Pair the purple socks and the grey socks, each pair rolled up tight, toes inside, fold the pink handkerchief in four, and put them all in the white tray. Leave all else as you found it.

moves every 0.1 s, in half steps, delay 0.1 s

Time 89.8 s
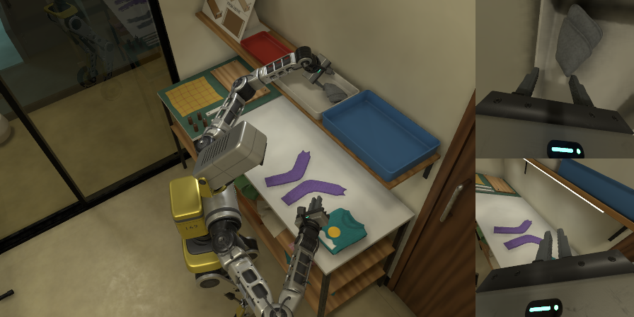C551 R541815452531516594567427491012e497795334 L565779580551581531431559459060e476774569

R500502500470484406500 L433458469498496496500
R500500500470484406500 L423482456496494500500
R500500500470484406500 L416500448494492502500
R500500500468484407500e497530497 L412508446493492503500e478506514
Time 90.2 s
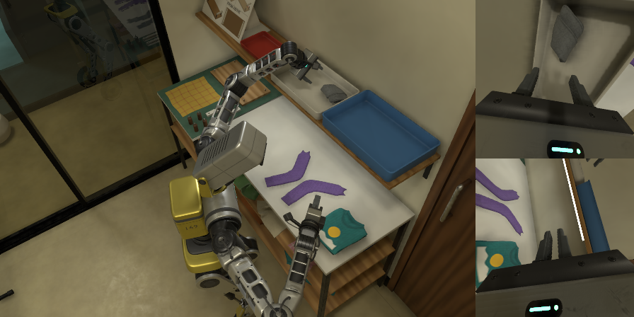C551 R541816452531516594501401517012e497795334 L549771572551580531434560455060e467774573

R500500500468484407500 L412512444491492504500e450500516
R501502497470482406500e497514499 L412514444490492502500e439486515
R500498500470482406500 L409512443492492501500e444488510
R499502498467482401500 L411514442491492504500e455494506
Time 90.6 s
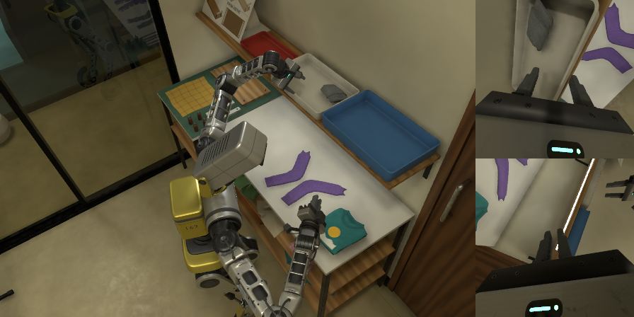C551 R541816452531516594436430533012e497799334 L529773560549582530436557448060e455773576

R500500500468482403500e497508499 L418520448492492506500e479496502
R500498500469482405500 L425532455492492506500e469512509
R502500499469482405500e499506498 L443552467489492505500e468518511
R500500500469482405500 L464576482488492507500e471534514
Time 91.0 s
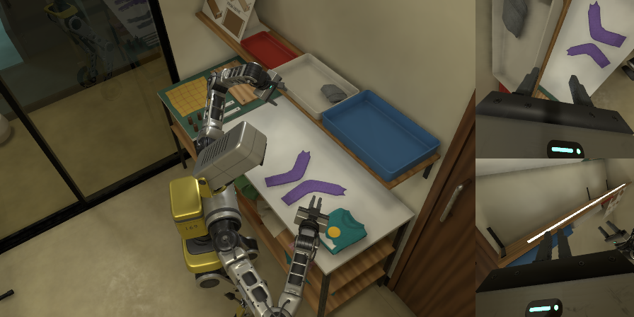C551 R541816452531516594405502531012e496800334 L512779549545585528438552441060e448776578

R502502499468484407500 L482594492489492509500
R502500499470484406500 L488602498489490509500
R500500500470482406500 L490604502489490509500
R499498498469482405500 L491606504489492509500
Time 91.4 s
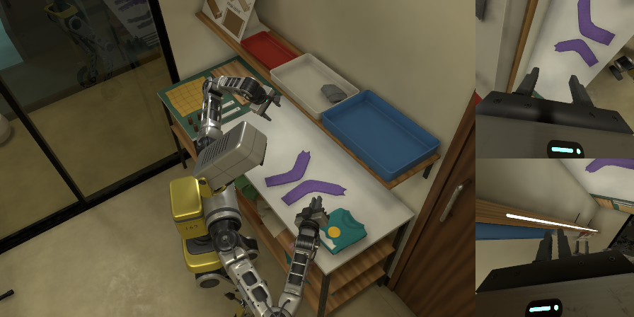C551 R541816452531516594430570511012e497799334 L507800548538589524440543433060e442786582

R502498499469482405500e497518499 L493606503491492510500e482528503
R500500500468482407500 L493604503492492512500e476532504
R501504497467482401500 L493604505493490514500
R500500500468482403500 L492606508496490517500
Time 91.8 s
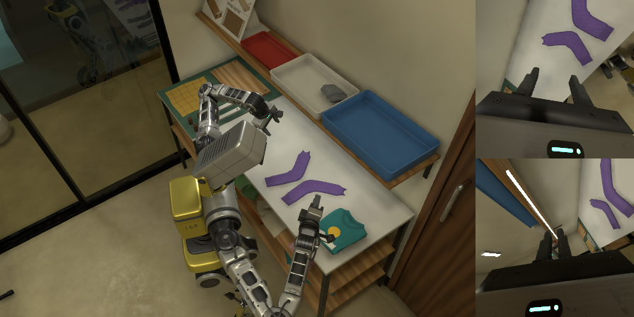C551 R541816452531517594494599484012e496801334 L506824548529594520441534426060e438794583

R500498500469482405500 L496602510497490514500
R500500500469482405500 L498602512498490510500
R500500500469484405500 L507600517498490501500
R500500500470484406500 L517596525498492490500
